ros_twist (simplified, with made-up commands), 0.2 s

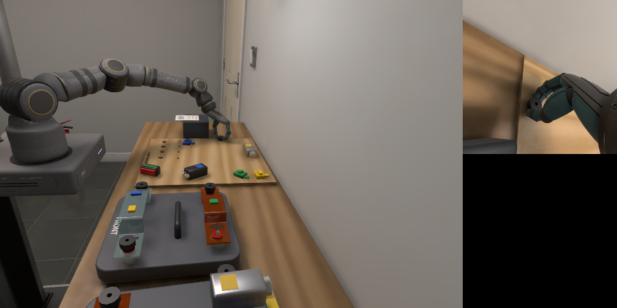R 603 284 29, 0 1 -100, 85 -52 -1, 22, tips 13 20 105, 20 54 106, 6 55 105. Base. Camera 484 -784 424, 14 91 -40, 99 -13 5

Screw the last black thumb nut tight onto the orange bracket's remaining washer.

twist: {linear: {x: -0.002, y: -0.001, z: 0.008}, angular: {x: 0.00, y: 0.00, z: 0.00}}
gripper: {position: 0.005}
thumb: {thumb_x: 0.005, thumb_y: 0.039, thumb_z: -0.009}
index: {index_x: -0.001, index_y: -0.017, index_z: -0.006}
middle: {middle_x: -0.003, middle_y: -0.018, middle_z: -0.006}
cmd_vel: {linear: {x: 0.000, y: 0.000}, angular: {z: 0.00}}
